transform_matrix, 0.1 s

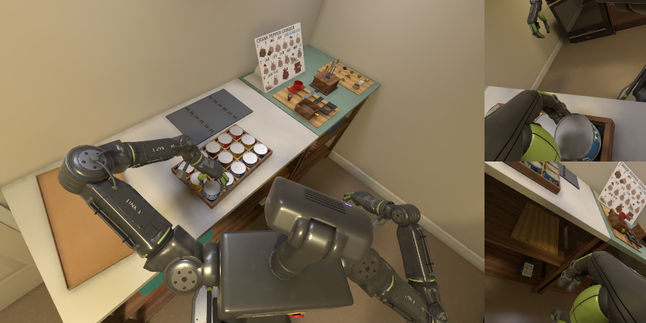R 276 -399 34, 7 5 -100, 92 38 9, 28, tips 15 25 124, 24 68 125, 6 69 125, -10 40 66, -22 39 59. L 368 157 66, -9 -2 -100, 10 100 -3, 58, tips 15 -10 124, 24 -84 125, 6 -81 125, -10 -42 56, -22 -42 51. Base. Camera -90 165 851, 59 -14 -80, -7 -99 12
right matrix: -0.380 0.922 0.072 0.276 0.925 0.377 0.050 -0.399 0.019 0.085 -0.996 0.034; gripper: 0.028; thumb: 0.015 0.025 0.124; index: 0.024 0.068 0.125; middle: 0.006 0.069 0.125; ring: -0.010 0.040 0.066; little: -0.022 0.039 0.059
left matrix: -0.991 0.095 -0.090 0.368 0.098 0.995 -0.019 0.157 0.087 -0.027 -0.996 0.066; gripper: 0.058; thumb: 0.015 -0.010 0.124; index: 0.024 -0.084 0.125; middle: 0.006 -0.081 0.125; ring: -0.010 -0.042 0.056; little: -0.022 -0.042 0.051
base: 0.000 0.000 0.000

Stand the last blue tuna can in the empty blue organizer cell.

right matrix: -0.380 0.922 0.072 0.276 0.925 0.377 0.049 -0.399 0.018 0.086 -0.996 0.034; index: 0.024 0.069 0.125; ring: -0.010 0.040 0.065
left matrix: -0.991 0.096 -0.089 0.367 0.098 0.995 -0.019 0.157 0.086 -0.028 -0.996 0.052; gripper: 0.043; thumb: 0.016 -0.027 0.122; index: 0.023 -0.074 0.124; middle: 0.006 -0.074 0.123
